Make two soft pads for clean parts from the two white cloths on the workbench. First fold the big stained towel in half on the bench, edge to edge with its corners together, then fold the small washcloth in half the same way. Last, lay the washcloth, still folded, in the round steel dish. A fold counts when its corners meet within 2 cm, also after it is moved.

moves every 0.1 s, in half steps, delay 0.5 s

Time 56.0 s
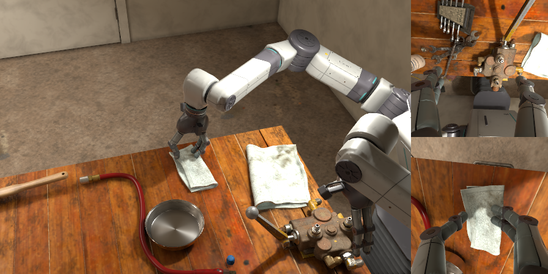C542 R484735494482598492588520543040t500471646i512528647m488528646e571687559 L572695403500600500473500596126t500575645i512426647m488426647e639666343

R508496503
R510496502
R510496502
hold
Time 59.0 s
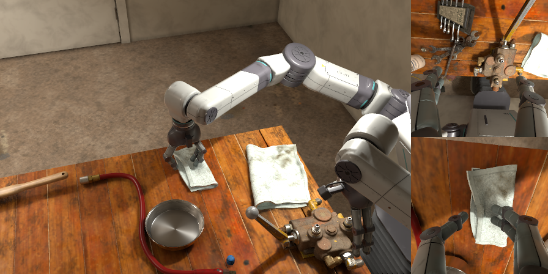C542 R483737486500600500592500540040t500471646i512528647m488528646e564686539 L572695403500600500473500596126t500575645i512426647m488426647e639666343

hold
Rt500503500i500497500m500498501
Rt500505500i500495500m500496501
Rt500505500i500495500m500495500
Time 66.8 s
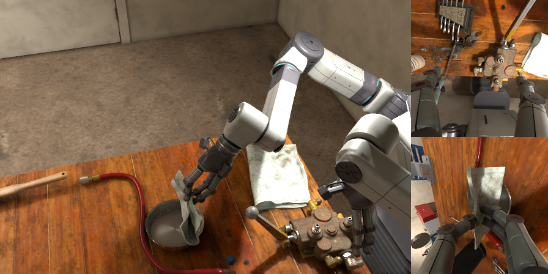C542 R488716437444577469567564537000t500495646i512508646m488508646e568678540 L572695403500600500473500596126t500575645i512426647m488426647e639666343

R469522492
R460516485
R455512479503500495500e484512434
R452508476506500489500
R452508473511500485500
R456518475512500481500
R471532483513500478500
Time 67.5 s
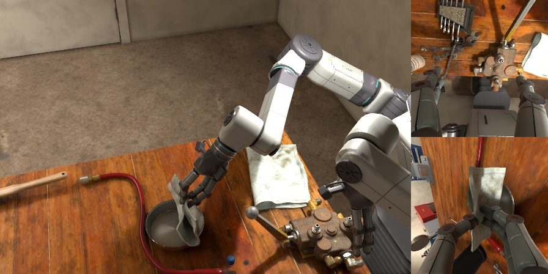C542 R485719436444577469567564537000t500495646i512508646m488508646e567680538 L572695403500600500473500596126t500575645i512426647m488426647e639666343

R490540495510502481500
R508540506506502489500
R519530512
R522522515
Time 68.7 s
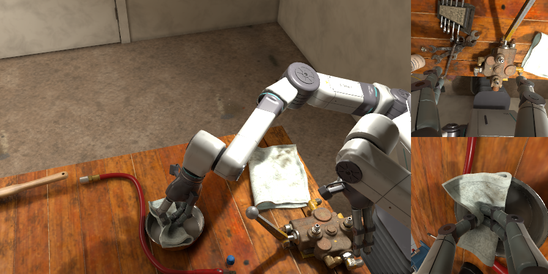C542 R474735431461590479579544543000t500495646i512508646m488508646e563688515 L572695403500600500473500596126t500575645i512426647m488426647e639667343

R512498508
R514498509
R515498508
R515498508
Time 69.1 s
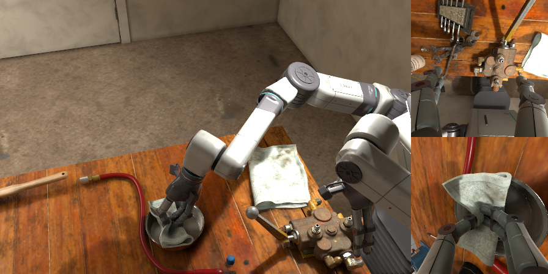C542 R474735431461590479579544543000t500495646i512508646m488508646e563687515 L572694403500600500473500596126t500575645i512426647m488426647e639666343

R515498508
hold
hold
hold
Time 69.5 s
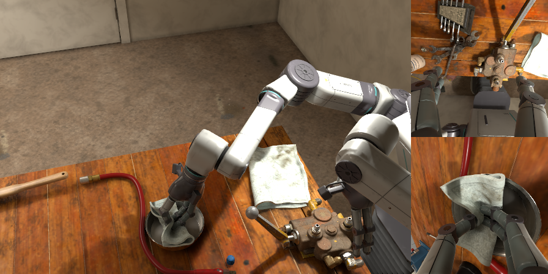C542 R476735432461590479579544543000t500495646i512508646m488508646e563687518 L572695403500600500473500596126t500575645i512426647m488426647e639666343

Rt500525484i500481491
Rt500515490i500489494m500489494
Rt500494498i500505499m500505499
Rt500480500i500516501m500517501
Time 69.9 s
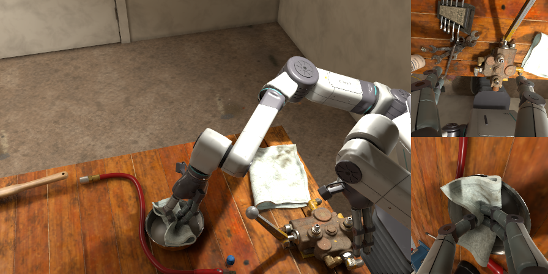C542 R478735433461590479579544543000t500495646i512508646m488508646e563686521 L572695403500600500473500596126t500575645i512426647m488426647e639666343

Rt500477500i500519501m500520501
Rt500482501i500515501
Rt500493501i500511501m500511501
Rt500499500i500508501m500508501
Ri500507501m500507501
R503500503
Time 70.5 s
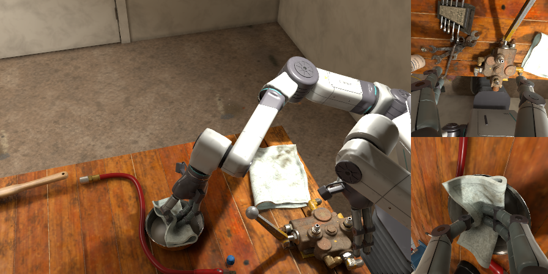C542 R478735433461590479579544543015t500484645i512516646m488516646e563686521 L572695403500600500473500596126t500575645i512426647m488426647e639666343

Ri500506501m500506501
Ri500504501m500504501
Rt500504499i500498500m500499500
Rt500500501i500499501m500500501
R501496501t500502500i500499500m500499500
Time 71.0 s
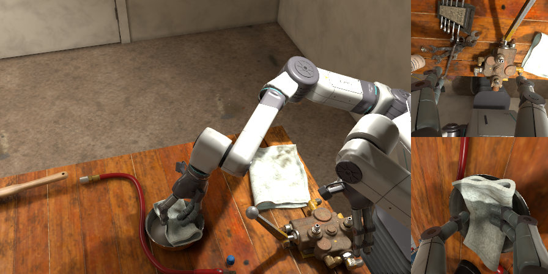C542 R478734433461590479579544543036t500473645i512526646m488526646e563686520 L572695403500600500473500596126t500575645i512426647m488426647e639666343

R500480500t500498501i500501501m500500501
R500460500m500501501
R501440501e506488476
R503430503e509480474
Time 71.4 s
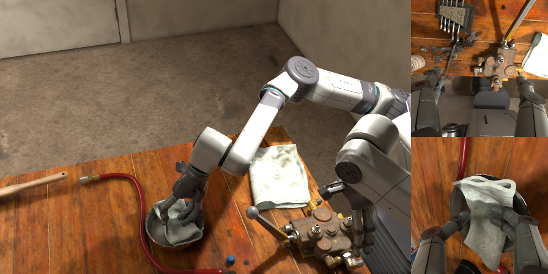C542 R478734433461590479579544543034t500474645i512526646m488526646e563686520 L572695403500600500473500596126t500575645i512426647m488426647e639666343

R505440503
R505458503
R503478503
hold
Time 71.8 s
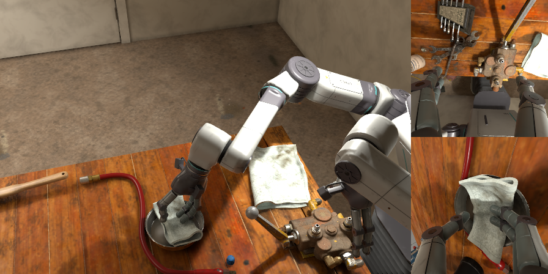C542 R478729433461590479579544543036t500473646i512526647m488526647e563685519 L572695403500600500473500596126t500575645i512426647m488426647e639667343

hold
hold
R500482516t500495500i500505500m500505500
R498468534t500489500i500510500m500510500
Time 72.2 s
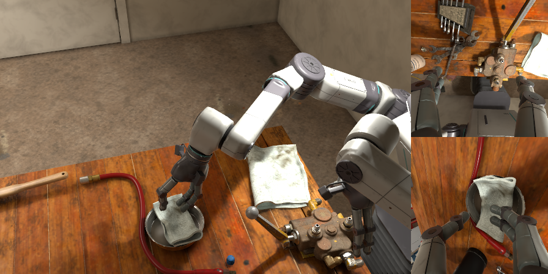C542 R478718433461590479579544543036t500473646i512526647m488527647e565681517 L572695403500600500473500596126t500575645i512426647m488426647e639666343

R495454552502500496500t500485500i500515500m500515500
R493450565505500493500t500488500i500512500m500512500e504490499
R489452582509500492500e506488500
R489464593510500491500e502494506
R487474603510500491500e498502513
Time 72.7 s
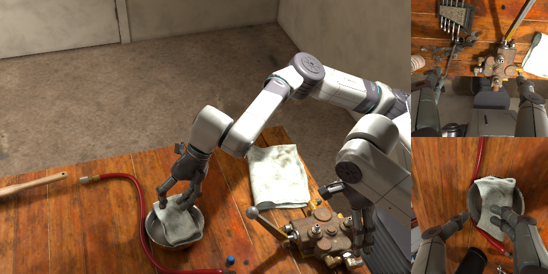C542 R478717434461590479579544543038t500472646i512527647m488527647e566680517 L572695403500600500473500596126t500575645i512426647m488426647e639666343

R488486601510502491500e495508512
R489494590509502492500e494506508
R491494577509500492500
R495492561506500495500
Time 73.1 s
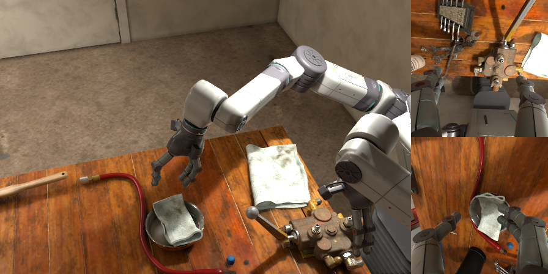C542 R476708447464592482580540545067t500457646i512541647m488541647e567677521 L572695403500600500473500596126t500575645i512426647m488426647e639666343

R499494538504500496500
R500498521
hold
hold
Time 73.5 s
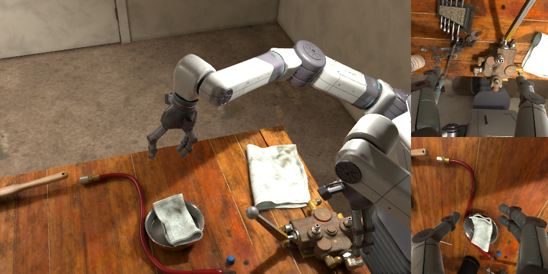C542 R473705467471595489583531546068t500457646i512542647m488542647e567677527 L572695403500600500473500596126t500575645i512426647m488426647e639666343

hold
hold
hold
hold
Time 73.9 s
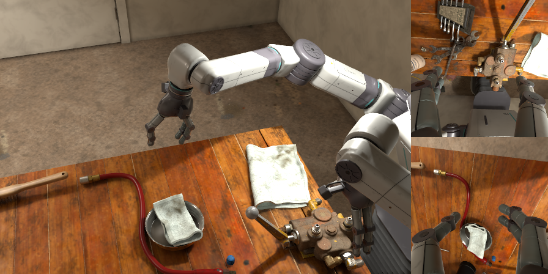C542 R472704476474596492584527548068t500457646i512542647m488542647e567677529 L572694403500600500473500596126t500575645i512426647m488426647e639666343

R506498500
hold
hold
hold
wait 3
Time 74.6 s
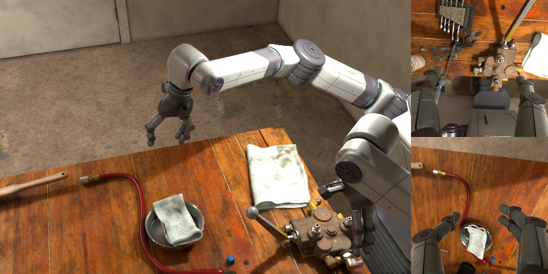C542 R472705476474596492584527548068t500457646i512542647m488542647e567677529 L572695403500600500473500596126t500575645i512426647m488426647e639666343

hold
hold
hold
hold
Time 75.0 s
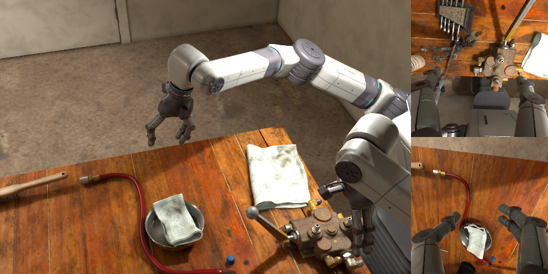C542 R472704476474596492584527548068t500457646i512542647m488542647e567677529 L572695403500600500473500596126t500575645i512426647m488426647e639666343

hold
hold
hold
hold
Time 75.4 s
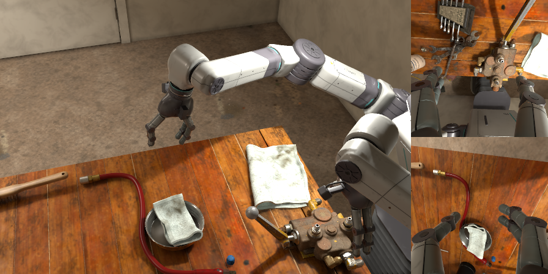C542 R472704476474596492584527548068t500457646i512542647m488542647e567677529 L572695403500600500473500596126t500575645i512426647m488426647e639666343

done
